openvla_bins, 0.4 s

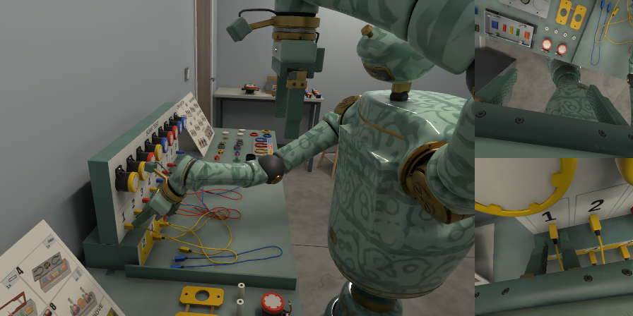R -266 167 845, -73 62 30, 7 -38 92, 21. L 78 -62 505, -3 92 38, 0 -38 93, 110. Base. Camera 620, 4 -93 -38

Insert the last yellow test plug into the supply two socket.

192 144 140 128 139 132 48 128 128 128 128 128 128 255 128 128 128
